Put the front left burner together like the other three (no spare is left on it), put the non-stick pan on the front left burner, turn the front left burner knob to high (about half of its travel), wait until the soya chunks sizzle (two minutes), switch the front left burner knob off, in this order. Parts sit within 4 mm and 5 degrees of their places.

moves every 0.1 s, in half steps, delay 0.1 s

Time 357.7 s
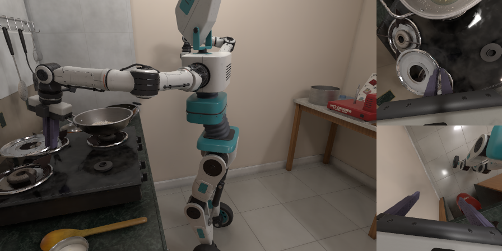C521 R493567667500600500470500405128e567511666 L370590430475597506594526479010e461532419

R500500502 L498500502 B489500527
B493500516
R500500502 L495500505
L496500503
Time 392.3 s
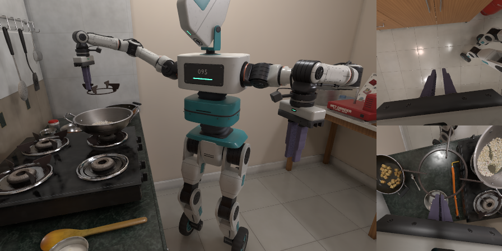C521 R357564553500600500493500400003e414513601 L577591403500600500468500595020e636535448

R502498498 L502500500 B500500543
B500500553
R502498498 L502500502 B500500562
R502498498 B500500569
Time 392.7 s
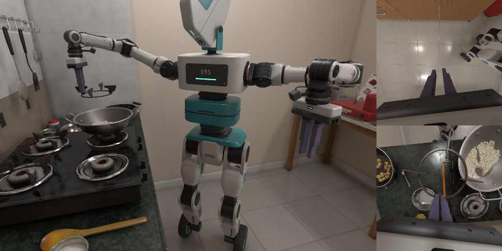C521 R357564532500600500505500400003e407513586 L593591410500600500456500590020e647535462

L502500500 B500500573
L502500500 B500500575
R500498500 B500500576
B500500574
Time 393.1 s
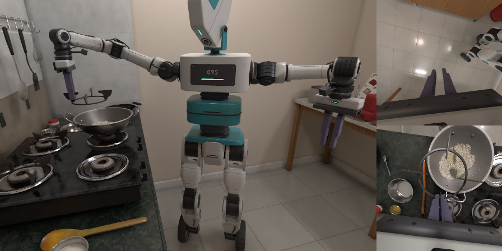C521 R363564494500600500526500404003e399513558 L620591427500600500438500578020e661536489

B500500569
B500500562
B500500554
B500500544
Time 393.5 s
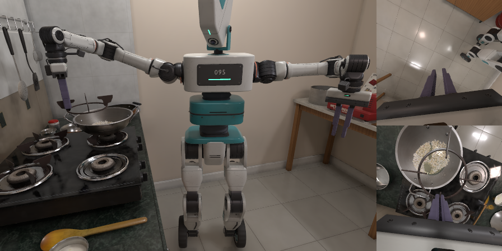C521 R374564463500600500544500410003e398513529 L640591445500600500424500565020e668536517

R500500502 L500500498 B500500532
R498500502 B500500520
L498500498
R498498502
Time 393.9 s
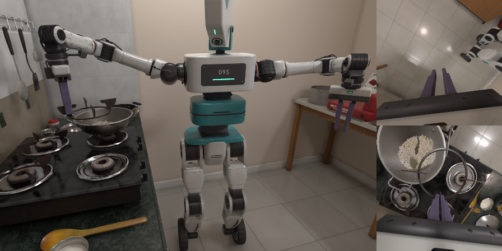C521 R385564444500600500555500417003e400513516 L651591460500600500417500555020e670535532

hold
R500498502
hold
hold
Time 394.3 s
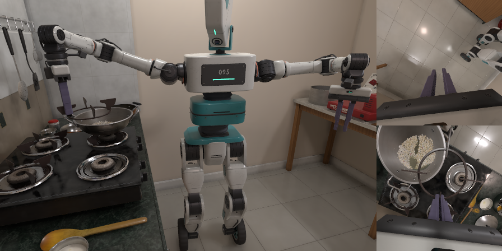C521 R385564444500600500555500417003e400513516 L650591460500600500417500555020e670535531

R517498477500492500500
R534500453500484500500
R547508433500478502500
R552518424500474502500
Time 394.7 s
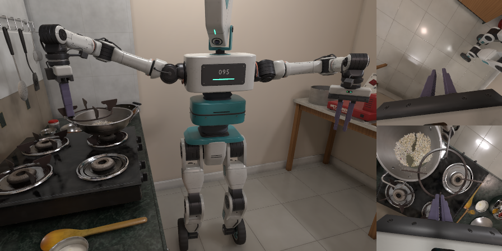C521 R389564437499600500562501421003e401512512 L650591460500600500417500555020e670535531

R549546430498474500500
R540572442498476498500
R534586453498476498500
R528592458500478498500
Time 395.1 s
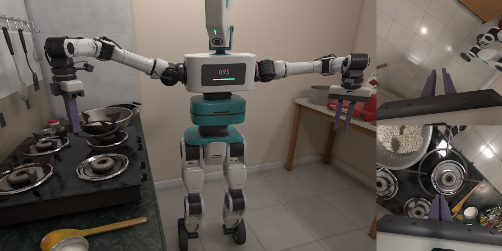C521 R399576423498600500575501434003e404510500 L650591460500600500417500555020e670535531

R527592460500480498500
R525588462500480498500
R520572471500484498500
R515550478498488500500
